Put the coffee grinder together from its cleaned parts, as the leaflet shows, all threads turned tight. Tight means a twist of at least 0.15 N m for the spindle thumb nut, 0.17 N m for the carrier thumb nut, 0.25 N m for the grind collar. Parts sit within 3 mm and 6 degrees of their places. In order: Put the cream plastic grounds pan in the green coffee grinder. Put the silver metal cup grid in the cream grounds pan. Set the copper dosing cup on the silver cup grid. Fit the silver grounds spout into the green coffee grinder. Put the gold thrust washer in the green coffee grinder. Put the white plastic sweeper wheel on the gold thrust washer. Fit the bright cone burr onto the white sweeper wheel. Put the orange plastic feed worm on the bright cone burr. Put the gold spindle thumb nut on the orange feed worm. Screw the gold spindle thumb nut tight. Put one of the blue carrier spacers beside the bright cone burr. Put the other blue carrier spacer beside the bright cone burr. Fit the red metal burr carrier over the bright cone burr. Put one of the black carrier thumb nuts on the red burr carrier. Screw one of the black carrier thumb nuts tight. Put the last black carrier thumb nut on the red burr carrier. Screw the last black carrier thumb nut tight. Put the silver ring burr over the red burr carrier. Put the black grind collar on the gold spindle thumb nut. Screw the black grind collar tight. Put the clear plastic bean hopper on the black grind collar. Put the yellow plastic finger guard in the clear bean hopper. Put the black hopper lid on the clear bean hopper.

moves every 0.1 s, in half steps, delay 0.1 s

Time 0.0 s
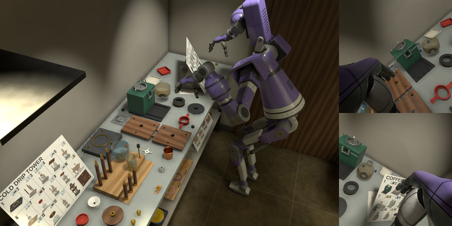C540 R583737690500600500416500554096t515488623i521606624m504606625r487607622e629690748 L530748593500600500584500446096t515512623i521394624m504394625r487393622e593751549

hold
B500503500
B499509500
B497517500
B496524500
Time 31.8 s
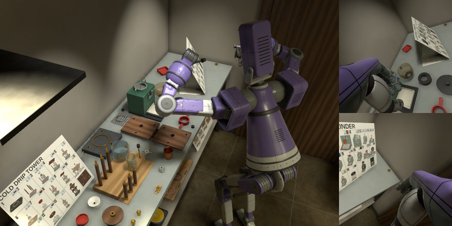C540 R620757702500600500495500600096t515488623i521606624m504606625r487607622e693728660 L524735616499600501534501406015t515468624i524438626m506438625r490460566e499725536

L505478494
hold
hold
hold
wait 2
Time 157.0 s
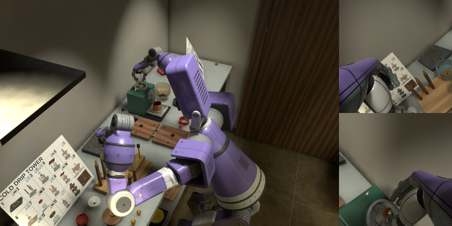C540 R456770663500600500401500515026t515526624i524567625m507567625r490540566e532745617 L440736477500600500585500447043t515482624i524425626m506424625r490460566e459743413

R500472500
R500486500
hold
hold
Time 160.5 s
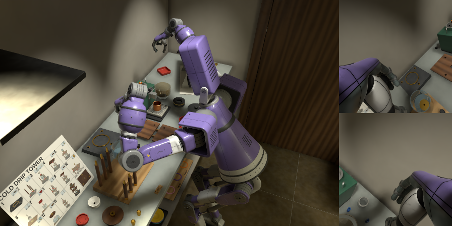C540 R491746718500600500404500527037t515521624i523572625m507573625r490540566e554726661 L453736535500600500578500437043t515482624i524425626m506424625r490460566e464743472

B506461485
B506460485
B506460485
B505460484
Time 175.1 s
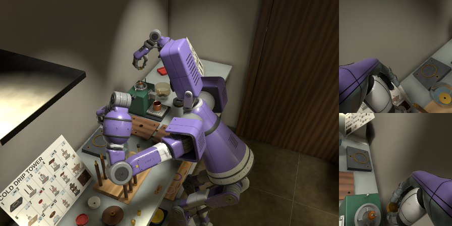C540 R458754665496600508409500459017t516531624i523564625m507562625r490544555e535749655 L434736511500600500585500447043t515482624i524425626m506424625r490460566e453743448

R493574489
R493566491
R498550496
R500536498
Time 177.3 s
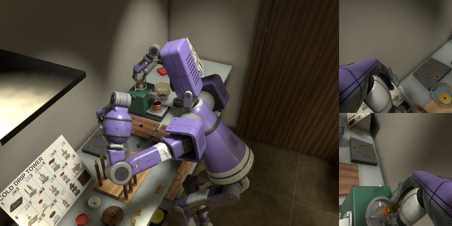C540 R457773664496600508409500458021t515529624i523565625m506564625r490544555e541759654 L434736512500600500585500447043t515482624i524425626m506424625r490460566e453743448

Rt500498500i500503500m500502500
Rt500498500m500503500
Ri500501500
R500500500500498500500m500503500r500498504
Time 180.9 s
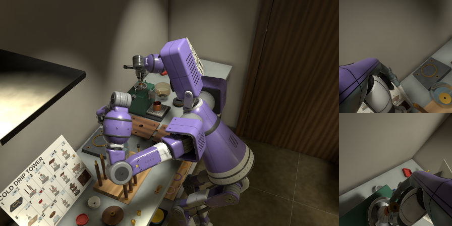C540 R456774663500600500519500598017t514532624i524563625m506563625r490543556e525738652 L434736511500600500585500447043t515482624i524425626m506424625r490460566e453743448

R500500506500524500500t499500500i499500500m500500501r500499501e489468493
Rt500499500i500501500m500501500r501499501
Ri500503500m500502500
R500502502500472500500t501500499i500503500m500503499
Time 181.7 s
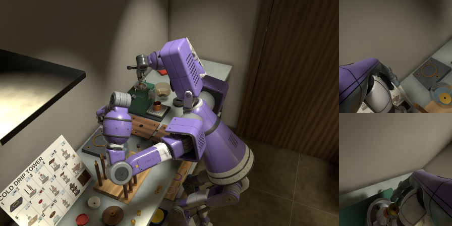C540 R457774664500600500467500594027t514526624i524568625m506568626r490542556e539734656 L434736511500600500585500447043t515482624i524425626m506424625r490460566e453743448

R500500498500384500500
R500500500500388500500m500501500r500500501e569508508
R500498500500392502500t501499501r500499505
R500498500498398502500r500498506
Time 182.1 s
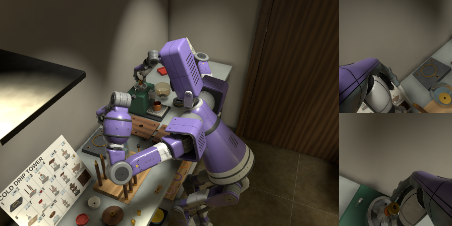C540 R457774663501600500408501539027t514526624i524568625m506568626r490542558e553736658 L434736511500600500585500447043t515482624i524425626m506424625r490460566e453743448

R500500502498400502500r500498506
R498500502500402502500r500499505
R498500500500398502500
R500500498498394500500e427500492
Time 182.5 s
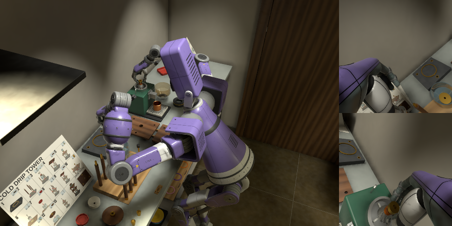C540 R457774664501600501406501467028t515525624i524568625m506569626r490540565e549738658 L434736511500600500585500447043t515482624i524425626m506424625r490460566e453743448

R500500500498390500500
R498498500500394502500t500502500i500498500m500497500r500500501
R500500498500432500500t500505500i500496500m500494500
R502502500i500496500
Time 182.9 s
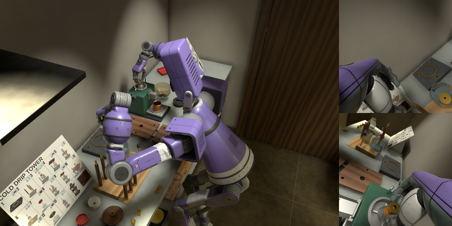C540 R456774663499600499449499414024t515527624i524567625m506566626r490540566e529738653 L434736511500600500585500447043t515482624i524425626m506424625r490460566e453743448

Rt500505500i500495500m500496500
R502502504502506500500t500504499i500499500m500497499
R502502502502542500500t502514495i499494498m500492496r500501498
R502502502500586498500t503524491i498489496m499487494r500500497e595500528
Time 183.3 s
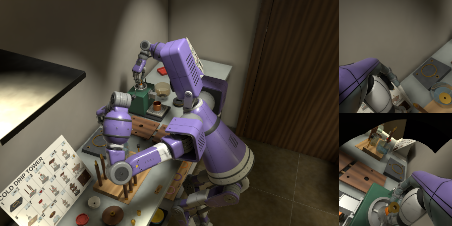C540 R457774664500600501440500420018t515531624i524564625m506564626r490540566e533738655 L434736511500600500585500447043t515482624i524425626m506424625r490460566e453743448

R504500502500606500500t503524491i498487496m499487494
R504500500500608502500t503525490i497486495m499486494r500500497
R502500500500604502500r500500497
R500500500498602502500t503523491
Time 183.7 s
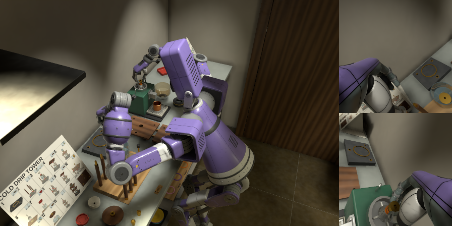C540 R457774664501600501401501485016t515533623i524564625m506564625r490540562e552737658 L434736511500600500585500447043t515482624i524425626m506424625r490460566e453743448

R500500500500600502500t502522491i498487495m500487494r500500497
R500500500500600502500t502521492i499487496m500488495e498486500
R500500500500604502500t501519493i499489496m500489495r500501497
R500500500500606500500m499490496
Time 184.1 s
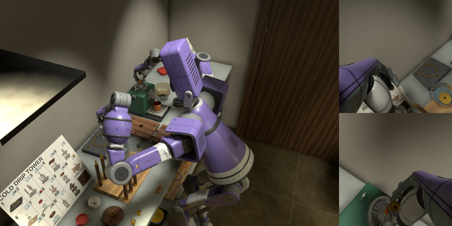C540 R457774663500600500418500558016t515533624i525564625m506563625r490540559e552735658 L434736511500600500585500447043t515482624i524425626m506424625r490460566e453743448

R498500500500608500500t501518494i498490497r500501498
R498498500502612500500e410484485
R498498502502614500500t502518493m500491496r499501499
R498500502500610500500e403482470
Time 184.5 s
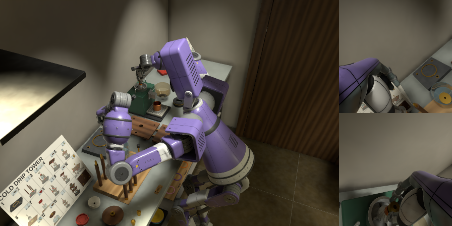C540 R457774663500600500487500599016t515531624i524563625m505562625r490541557e534733654 L434736511500600500585500447043t515482624i524425626m506424625r490460566e453743448

R500500502500592500500t501512496i499495498m500495498e423470466 Le502498498
R500498502502552498500t501503500i499500500m500499500r501500500
R502498504t501500500i500502500m500501500e491484493
Rt501500500i500503500m500502500e502484498
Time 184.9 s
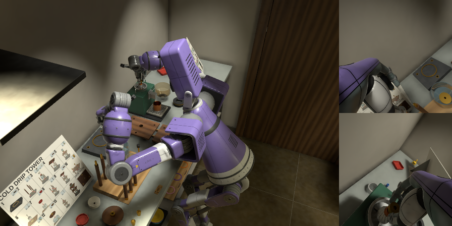C540 R457774663500600501530499595019t514529624i524563625m506562625r490542556e524728650 L434736511500600500585500447043t515482624i524425626m506424625r490460566e453743448

R500500502498480500500t501500499i501503500m500503500r500499500
R498502500498438500500t500500499i501504500m500504500e550496520
R500502502498404500500i500502500
R502502500498388500500i500500501
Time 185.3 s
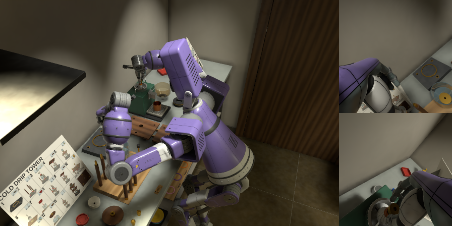C540 R457774664501600500480500598026t515526624i525567625m506566625r490541557e533727654 L434736511500600500585500447043t515482624i524425626m506424625r490460566e453743448

R502500498498388500500i500499500
R500500498500388502500
R500500500500390502500t500499500m500501500r500500502
R500500500498396502500i499501500r500499505
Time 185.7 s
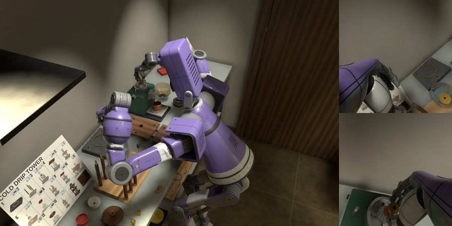C540 R457774664501600501420501560025t515527624i525566625m506567625r490541557e551732657 L434736511500600501585500447043t515482624i524425626m506424625r490460566e453743448

R500498500498400502500t500499501i499502501r500500507
R500498500498402502500m501501501r500499506e508504501 Le500498500
R498498500498404502500r500500504
R498498500498402502500r500500503
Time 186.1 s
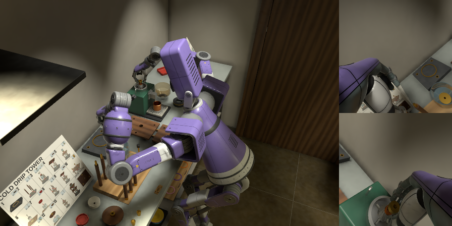C540 R457774664501600501401501483028t515526625i524568626m506568626r490540564e553734658 L434736511500600500585500447043t515482624i524425626m506424625r490460566e453743448

R498500500498402502500
R498500500498398502500
R498500498500394500500e394494479
R498498498500412500500
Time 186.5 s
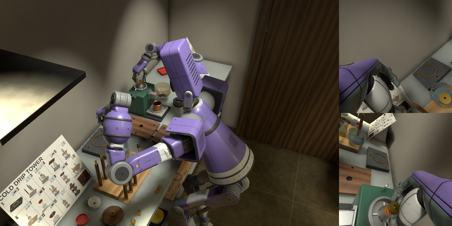C540 R457774664500600500441500420028t515526625i524568626m507568626r490540566e536735655 L434736512500600500585500447043t515482624i524425626m506424625r490460566e453743448

R498498498500452500500
hold
R502500500500498500500
R500498500500500500500
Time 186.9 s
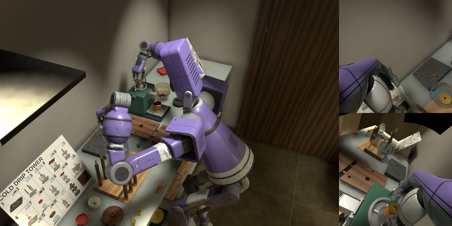C540 R457774663500600500451499413027t515526625i524568626m507568626r490540566e529735653 L434736512500600500585500447043t515482624i524425626m506424625r490460566e453743448

R500500500
R500500502t500506500i500494500m500494500
hold
R500500504
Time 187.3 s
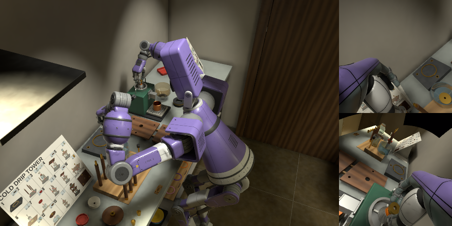C540 R457774664500600500451500413021t515529625i524565626m507565626r490540566e529735653 L434736511500600500585500447043t515482624i524425626m506424625r490460566e453743448

R500500504500502500500t501507498i499497499m499496498r500500499
R500502502502524500500t502516495i499492497m499492496r500500497
R502502502502566500500t502518493i498490496m499490495
R502500502500596500500t502517494m500492496r500500497
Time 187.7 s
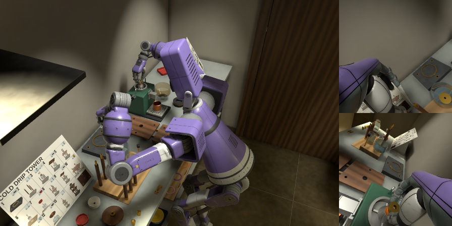C540 R457774664501600501426501433017t515532624i524565625m506564625r490540563e537735655 L434736511500600500585500447043t515482624i524425626m506424625r490460566e453743448

R502500500498604500500t502520493i498487496m500489496r500500497e600496518
R502500500500602502500t502524491i498484495m500487495
R502500498500598502500t503526490m500486495r500500497
R502500498500594502500t503525490i497485495r500500497
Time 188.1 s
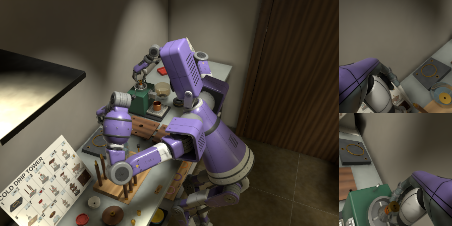C540 R457774664501600500400501492016t514532624i525563625m506563625r490540560e553734658 L434736511500600500585500447043t515482624i524425626m506424625r490460566e453743447

R500500498500596502500t503523492i496487496m499488495
R500500498500596502500t503520493i497489497m499490496r500501497e490482497
R500500498500602500500t503518494i497490497m499491496
R500500500500604500500t503515495i498491497m500492497
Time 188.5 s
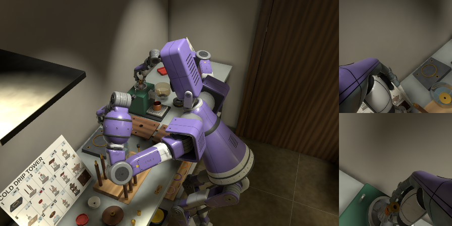C540 R457774663500600500421500561016t515532624i524564626m506563625r490541557e552731657 L434736511500600500585500447043t515482624i524425626m506424625r490460566e453743448

R498500500500608500500t502513496m500493497r499501499
R498500500500614500500t501513496e404478480
R498500500502614498500m500495498r499502499
R498500500502610498500t502515496m500494498
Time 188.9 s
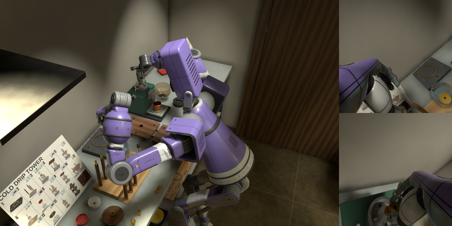C540 R457774663499600500502500600017t514530624i524563625m506562625r489543556e534728654 L434736511500600500585500447043t515482624i524425626m506424625r490460566e453743448

R498500500502588498500t501508498i499496499m500497499r501500500e425486468
R500500504500540498500t501500500i500501500m500499500r500499501
Rt501500500i500502500m500501500
R502500502500500500500t501500500i500503500m500502500
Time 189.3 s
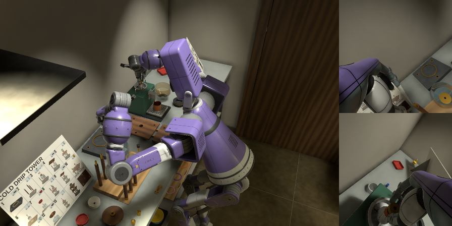C540 R457774664500600500530500595021t514527625i524564625m506563625r489542556e524726650 L434736511500600500585500447043t515482624i524425626m506424625r490460566e453743448

R500500502500472500500t501500499i500503500m500503499
R498502502500430500500t501499499i500503500m500504500
R500500502500400500500t501498499e587506531
R502500500500390500500
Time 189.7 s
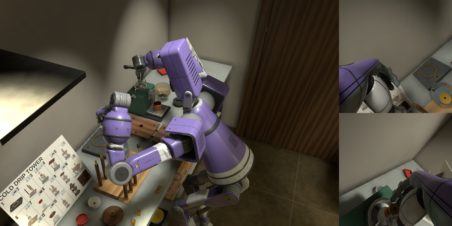C540 R456774664500600500486500599026t515526624i524567625m506567625r489542556e535727654 L434736511500600500585500447043t515482624i524425626m506424625r490460566e453743448

R502500498500388500500
R500500498500386500500m500501500r500499501e584518515
R500500500498392500500r501498505
R500500500498396502500r501498506
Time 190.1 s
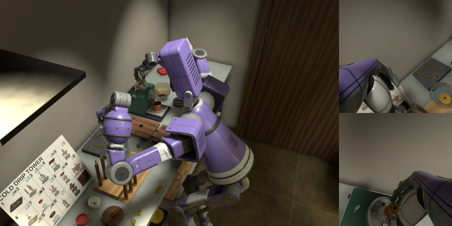C540 R457775663501600500413501549027t515525624i524568625m506568625r490541559e551731657 L434736511500600501585500447043t515482624i524425626m506424625r490460566e453743447

R500500502498400502500t500500501i500501500r500499506
R500498502498402502500r500500505
R498498500498406502500
R498498500498404502500
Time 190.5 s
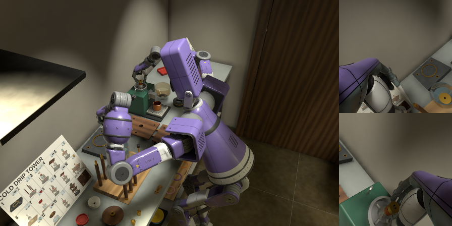C540 R457774664501600500402501478028t515525625i524569625m506568625r490540565e552734658 L434736511500600500585500447043t515482624i524425626m506424625r490460566e453743447

R498500500500402500500r500500501
R498500500500398500500
R500500500500394500500t500502500i500501500
R500500498498418500500t500506500i500496500m500495500
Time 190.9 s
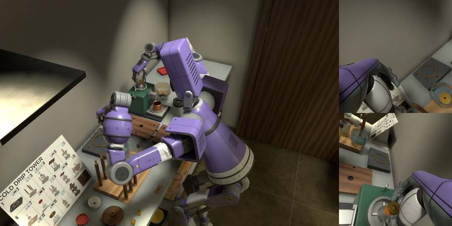C540 R457774664500600500437500422028t515526625i524569625m506568625r490540566e535735655 L434736512500600500585500447043t515482624i524425626m506424625r490460566e453743447

R500502500500462500500
Rt500505500
R502500502502502498500t500500499i500496500m500497500
R502500502500532498500t501508497i499497499m500496498
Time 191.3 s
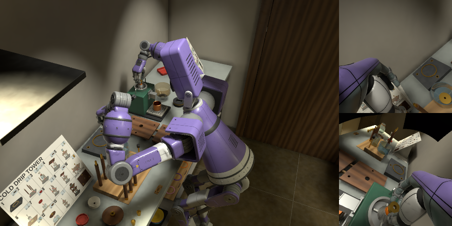C540 R457774664499600500450500413020t515530625i524565625m506564626r490540566e529736653 L434736511500600500585500447043t515482624i524425626m506424625r490460566e453743447

R502500502500574498500t502519494i499492498m500490496r500500497e590500525
R504500502500600500500t504530489i498488496m500487494
R504500500500604502500t503530488i498485495m500485493r500500497
R502500498500602502500t503527488r500500497
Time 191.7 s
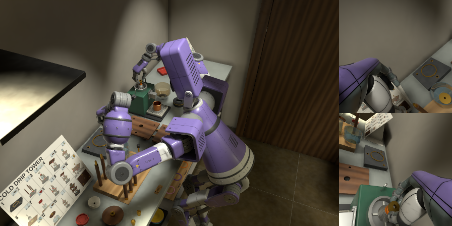C540 R457774664501600501408501460016t515534624i524565625m506564625r490540563e548736657 L434736512500600500585500447043t515482624i524425626m506424625r490460566e453743447

R500500498500598502500t503524490i498486495m499486494e552488502 Le500500500
R500500498500594502500t502522491i498488496m499488494r500500497
R500500498500596502500t502520492i498490496m499489495r500501497
R500500498500596502500t502518494i498491497m500490496
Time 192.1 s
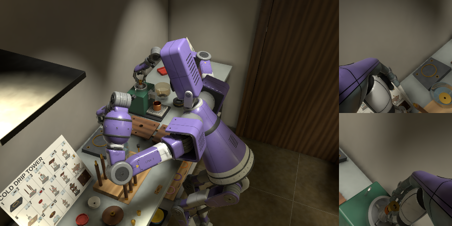C540 R457775664501600500405500531016t515533624i525564625m506563625r490541559e555733658 L434736511500600500585500447043t515482624i524425626m506424625r490460566e453743447

R498500498500600500500r500501497
R498498498500608500500t502520493i497490497r500501498e435478491
R498500500500610502500r500501498
R496500500500612500500r500501499
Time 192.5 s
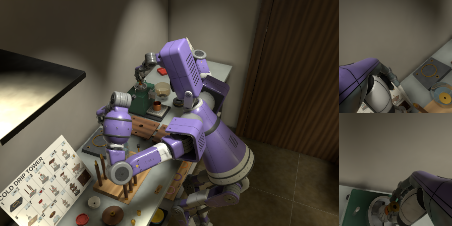C540 R457775663500600500456500590016t515532624i524564625m507563625r490542557e543730656 L434736511500600500585500447043t515482624i524425626m506424625r490460566e453743448

R496500500500610500500e401484472
R498500502500610498500t503519493i499492498m499491496e401482464
R498500502502578498500t502509497i500497499m500496498e429484470
R500498504t501500500i500501500m500501500
